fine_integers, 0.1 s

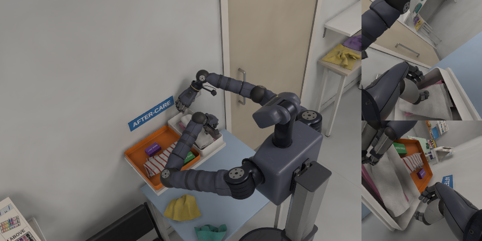R 687 18 462, 39 7 -92, -19 98 0, 32, tips 15 23 124, 21 71 125, 4 70 125, -13 71 121, -28 73 110. L 494 11 423, 24 3 -97, -14 99 0, 32, tips 15 -23 124, 21 -71 125, 4 -70 125, -13 -71 122, -27 -73 109. Base. Camera -460 776 1763, 60 -37 -71, -63 -77 -13
68709,1832,46212,-2579,27268,530,3213,1471,2332,12434,2106,7072,12503,365,7018,12514,-1273,7115,12138,-2762,7274,10950,49383,1112,42256,-1988,28908,256,3213,1470,-2332,12447,2118,-7058,12523,416,-7033,12546,-1250,-7116,12176,-2734,-7280,10937,0,0,0

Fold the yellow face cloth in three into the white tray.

68704,1832,46212,-2579,27268,533,3212,1486,2374,12430,2100,7005,12496,369,6937,12461,-1270,7122,12134,-2776,7263,10952,49354,1238,43934,-1995,28916,265,3263,1481,-2313,12450,2115,-7046,12524,419,-7045,12543,-1247,-7101,12173,-2741,-7300,10937,0,-1,1
